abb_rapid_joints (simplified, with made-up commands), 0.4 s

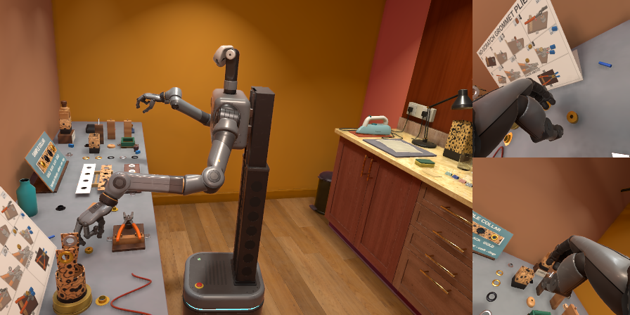R joints -13 44 13 137 16 -56 36, 528 -396 310, 57 -9 -82, 80 -14 58, 26, tips 16 25 124, 25 68 124, 6 68 124, -13 40 66. L joints 8 46 5 82 23 -64 35, 559 607 76, 1 1 -100, -78 -63 -2, 44, tips 17 -16 124, 26 -76 125, 6 -77 125, -13 -40 67. Torso joints 685. Base. Camera 219 1713 809, -12 -93 -34, -99 10 9
T_ROB_R: MoveAbsJ [-13.1,44.5,13.5,137.4,16.2,-56.2,36.1], v10, fine, tool0;
T_ROB_R: g_MoveTo 26.1;
T_ROB_R: Set_thumb [16.4,25.4,123.6];
T_ROB_R: Set_index [25.5,68.2,124.5];
T_ROB_R: Set_middle [5.6,67.8,124.2];
T_ROB_R: Set_ring [-13.1,40.5,66.3];
T_ROB_L: MoveAbsJ [8.1,45.8,5.3,81.5,23.3,-63.6,35.4], v10, fine, tool0;
T_ROB_L: g_MoveTo 44.1;
T_ROB_L: Set_thumb [16.7,-16.0,123.8];
T_ROB_L: Set_index [26.2,-76.3,124.9];
T_ROB_L: Set_middle [5.6,-76.8,124.7];
T_ROB_L: Set_ring [-13.1,-40.2,66.5];
Set_torso [685.1];
Set_base [0.0,0.0,0.0];

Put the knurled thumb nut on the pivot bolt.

T_ROB_R: MoveAbsJ [-13.0,44.5,13.4,137.3,16.2,-56.3,36.1], v10, fine, tool0;
T_ROB_R: g_MoveTo 25.7;
T_ROB_R: Set_thumb [16.5,25.5,123.6];
T_ROB_R: Set_index [25.6,67.6,124.5];
T_ROB_R: Set_ring [-13.3,40.3,65.7];
T_ROB_L: MoveAbsJ [8.3,44.6,4.2,78.7,21.6,-60.3,35.8], v50, fine, tool0;
T_ROB_L: g_MoveTo 42.3;
T_ROB_L: Set_thumb [16.8,-16.4,122.7];
T_ROB_L: Set_index [26.2,-75.9,124.8];
T_ROB_L: Set_middle [5.6,-75.9,124.7];
T_ROB_L: Set_ring [-13.1,-40.2,67.4];
